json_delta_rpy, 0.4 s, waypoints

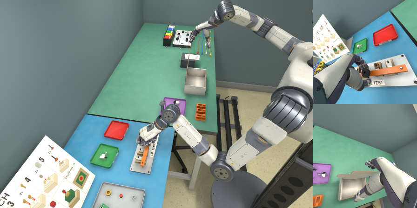R 599 -127 373, 0 0 -100, 100 0 0, 96, tips 15 -12 123, 21 106 124, 4 106 125, -13 107 122, -28 104 102. L 516 404 67, -1 1 -100, -64 -77 0, 36, tips 14 -21 124, 23 -72 125, 6 -72 125, -10 -41 65, -22 -39 59. Camera 81 846 886, 48 -56 -67, -76 -66 0

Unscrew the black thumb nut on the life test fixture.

{"right": {"position": {"x": 0.0, "y": 1.1, "z": 0.3}, "rotation": {"roll": -0.1, "pitch": 0.0, "yaw": 0.0}}, "left": {"position": {"x": 0.8, "y": 2.6, "z": 1.3}, "rotation": {"roll": -0.2, "pitch": -0.7, "yaw": -52.1}, "thumb": {"thumb_x": -0.7, "thumb_y": 0.4, "thumb_z": 0.0}, "index": {"index_x": 0.0, "index_y": -0.1, "index_z": 0.0}, "middle": {"middle_x": 0.0, "middle_y": -0.1, "middle_z": 0.0}, "ring": {"ring_x": -0.1, "ring_y": 0.0, "ring_z": 0.1}, "little": {"little_x": 0.2, "little_y": 0.0, "little_z": 0.1}}}
